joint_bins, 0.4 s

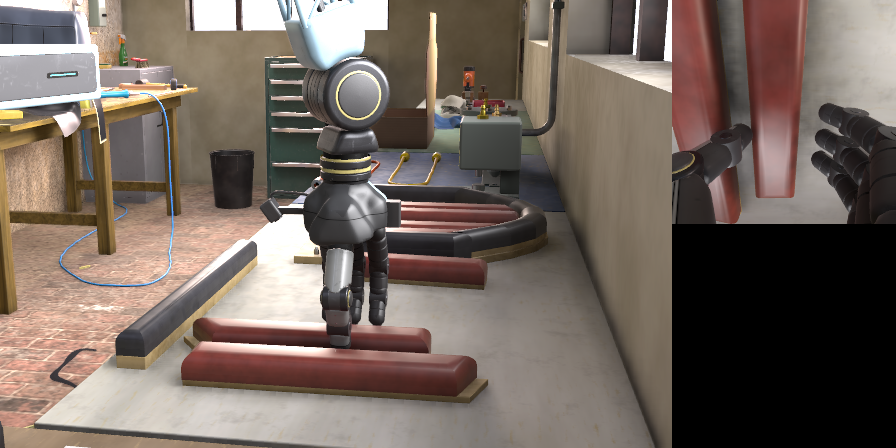R joints 5 53 17 115 140 -18 121, 623 99 46, 0 3 -100, -21 98 3, 69, tips 0 -47 176, 30 45 178, 0 45 178, -30 45 178. Torso joints 723. Camera 1007 -845 394, -38 90 -22, 92 39 0

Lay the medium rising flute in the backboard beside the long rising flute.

127 132 125 126 126 131 128 115 128 128 128 128 128 128 128 128 128 128 128 128 128
